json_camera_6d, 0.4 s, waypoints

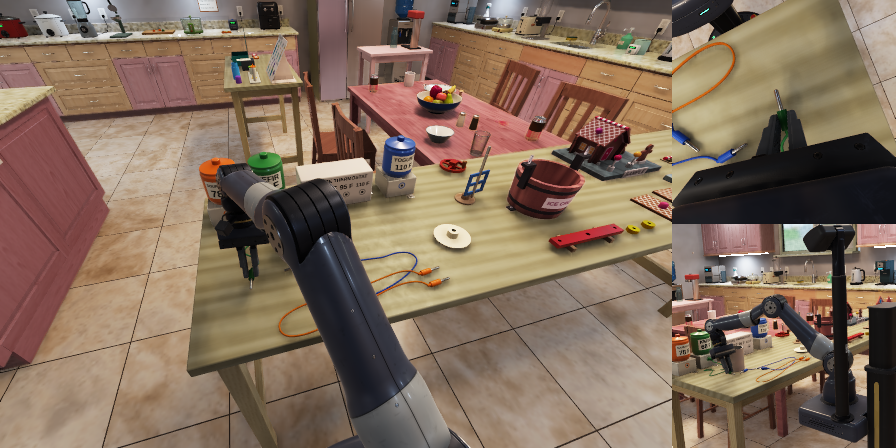R -207 116 709, 7 96 27, -98 11 -13, 13. Base. Head -14 40. Camera 588, 0 -77 -64
{"arm": {"position": [-0.207, 0.116, 0.709], "rotation": [0.156, 0.258, -0.954, -0.985, 0.113, -0.131], "gripper": 0.013}, "base": [0.000, 0.000, 0.000], "head": [-0.247, 0.694]}

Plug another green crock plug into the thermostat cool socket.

{"arm": {"position": [-0.215, 0.064, 0.722], "rotation": [-0.260, 0.240, -0.935, -0.958, -0.186, 0.219], "gripper": 0.009}, "base": [0.000, 0.000, 0.000], "head": [-0.249, 0.694]}
